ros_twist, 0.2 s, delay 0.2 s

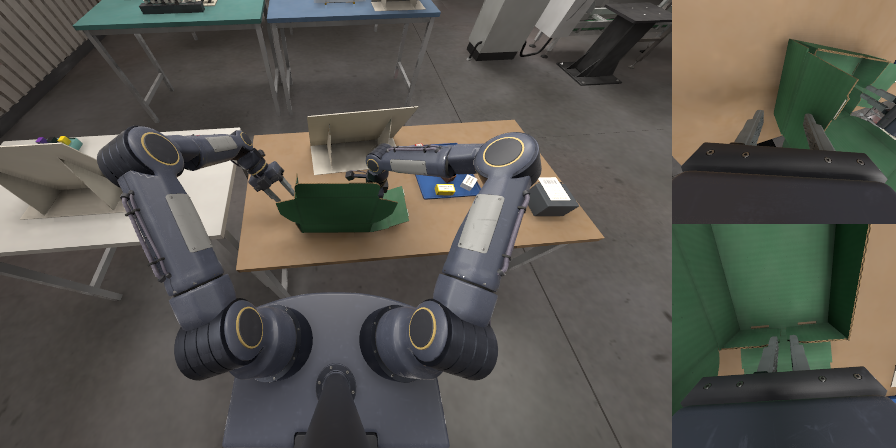R 532 -130 76, 0 0 -100, 100 2 0, 16. L 530 186 120, -22 -50 -84, 14 -86 48, 57. Base. Head 0 60. Camera 39 1 775, 50 0 -87, 0 -100 0

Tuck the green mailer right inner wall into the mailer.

right_twist: {linear: {x: 0.000, y: 0.000, z: 0.000}, angular: {x: 0.00, y: 0.00, z: 0.00}}
right_gripper: {position: 0.018}
left_twist: {linear: {x: 0.008, y: -0.131, z: -0.003}, angular: {x: 0.00, y: 0.00, z: 0.00}}
left_gripper: {position: 0.054}
cmd_vel: {linear: {x: 0.000, y: 0.000}, angular: {z: 0.00}}
head: {pan: 0.00, tilt: 0.00}
